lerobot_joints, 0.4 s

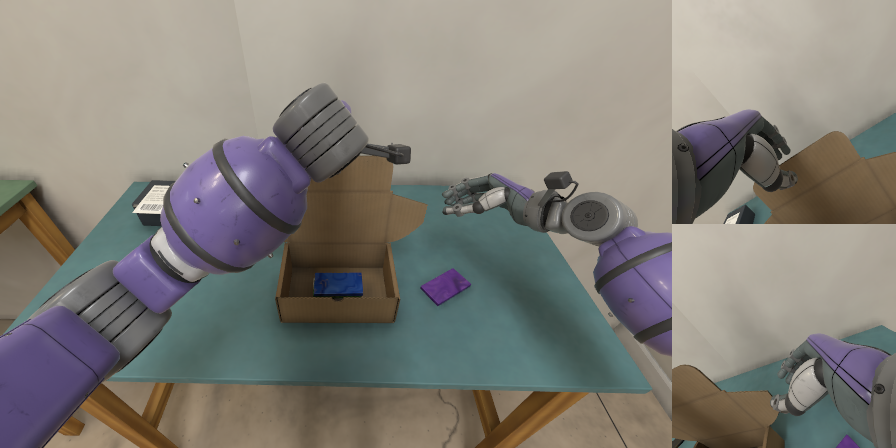R joints 35 45 -22 88 80 -39 38, 564 -216 205, 23 84 -50, 97 -26 0, 26, tips 15 26 125, 21 68 125, 4 67 125, -13 68 122. L joints 62 12 -50 106 1 -91 51, 552 0 312, 45 0 -89, -89 0 -45, 27, tips 15 -26 125, 21 -67 125, 4 -67 125, -12 -68 122. Torso joints 538. Base. Head 0 42. Camera 89 0 580, 74 0 -67, 0 -100 0
{"right_j1.pos": 34.7, "right_j2.pos": 45.1, "right_j3.pos": -21.6, "right_j4.pos": 88.1, "right_j5.pos": 80.0, "right_j6.pos": -38.7, "right_j7.pos": 38.2, "right_grip.pos": 27, "right_thumb_x.pos": 15.5, "right_thumb_y.pos": 25.9, "right_thumb_z.pos": 124.8, "right_index_x.pos": 21.4, "right_index_y.pos": 67.6, "right_index_z.pos": 125.5, "right_middle_x.pos": 4.3, "right_middle_y.pos": 67.1, "right_middle_z.pos": 125.5, "right_ring_x.pos": -12.6, "right_ring_y.pos": 67.9, "right_ring_z.pos": 121.5, "left_j1.pos": 62.1, "left_j2.pos": 12.2, "left_j3.pos": -49.6, "left_j4.pos": 106.3, "left_j5.pos": 0.6, "left_j6.pos": -91.2, "left_j7.pos": 50.6, "left_grip.pos": 28, "left_thumb_x.pos": 15.2, "left_thumb_y.pos": -25.8, "left_thumb_z.pos": 124.9, "left_index_x.pos": 21.3, "left_index_y.pos": -67.3, "left_index_z.pos": 125.2, "left_middle_x.pos": 4.2, "left_middle_y.pos": -67.5, "left_middle_z.pos": 124.9, "left_ring_x.pos": -12.4, "left_ring_y.pos": -67.8, "left_ring_z.pos": 121.7, "t1.pos": 537.8, "forward.pos": 0.0, "left.pos": 0.0, "turn_left.pos": 0.0, "pan.pos": 0.0, "tilt.pos": 42.0}

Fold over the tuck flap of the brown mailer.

{"right_j1.pos": 34.7, "right_j2.pos": 45.1, "right_j3.pos": -21.5, "right_j4.pos": 88.1, "right_j5.pos": 80.0, "right_j6.pos": -38.7, "right_j7.pos": 38.2, "right_grip.pos": 27, "right_thumb_x.pos": 15.3, "right_thumb_y.pos": 25.5, "right_thumb_z.pos": 124.7, "right_index_x.pos": 21.4, "right_index_y.pos": 67.6, "right_index_z.pos": 125.4, "right_middle_x.pos": 4.3, "right_middle_y.pos": 67.0, "right_middle_z.pos": 125.5, "right_ring_x.pos": -12.6, "right_ring_y.pos": 67.7, "right_ring_z.pos": 121.6, "left_j1.pos": 65.1, "left_j2.pos": 10.6, "left_j3.pos": -48.3, "left_j4.pos": 100.9, "left_j5.pos": 1.6, "left_j6.pos": -88.4, "left_j7.pos": 49.0, "left_grip.pos": 28, "left_thumb_x.pos": 15.4, "left_thumb_y.pos": -25.4, "left_thumb_z.pos": 124.5, "left_index_x.pos": 21.3, "left_index_y.pos": -67.5, "left_index_z.pos": 125.2, "left_middle_x.pos": 4.2, "left_middle_y.pos": -66.9, "left_middle_z.pos": 124.6, "left_ring_x.pos": -12.4, "left_ring_y.pos": -67.6, "left_ring_z.pos": 121.7, "t1.pos": 537.8, "forward.pos": 0.0, "left.pos": 0.0, "turn_left.pos": 0.0, "pan.pos": 0.0, "tilt.pos": 42.0}
